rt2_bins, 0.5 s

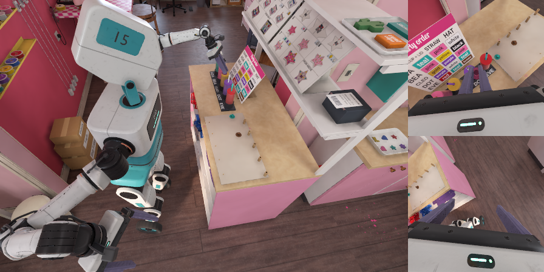R 210 -466 1191, 42 19 -89, -33 -88 -34, 128. L 447 549 1104, 55 -18 -82, -30 -96 1, 15. Base. Camera 378 -573 1878, -2 61 -80, 100 9 4

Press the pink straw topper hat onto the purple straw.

0 128 128 128 128 128 128 0 124 153 129 128 129 136 233 128 128 128
